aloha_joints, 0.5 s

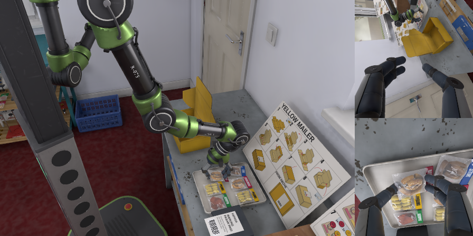R joints 21 9 57 5 -104 7, 393 -332 26, 2 -1 -100, 88 -48 3, 48, tips 0 -35 145, 12 30 146, -12 30 146. L joints 37 -13 126 28 -111 -98, 388 235 356, 36 -83 -42, -2 44 -90, 34, tips 0 26 145, 12 -25 147, -12 -25 147. Torso joints 827. Base. Camera -201 -859 977, 47 62 -63, 79 -62 -3
[0.642, -0.223, 2.194, 0.493, -1.932, -1.716, 0.27, 0.000, 0.026, 0.145, 0.012, -0.025, 0.147, -0.012, -0.025, 0.147, 0.370, 0.161, 0.991, 0.087, -1.819, 0.124, 0.38, 0.000, -0.035, 0.145, 0.012, 0.030, 0.146, -0.012, 0.030, 0.146, 0.827, 0.000, 0.000, 0.000]

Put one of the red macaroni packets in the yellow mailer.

[0.641, -0.222, 2.194, 0.492, -1.932, -1.715, 0.27, 0.000, 0.026, 0.145, 0.012, -0.024, 0.147, -0.012, -0.025, 0.146, 0.366, 0.119, 1.034, 0.091, -1.834, 0.129, 0.27, 0.000, -0.021, 0.142, 0.012, 0.017, 0.144, -0.012, 0.017, 0.143, 0.827, 0.000, 0.000, 0.000]
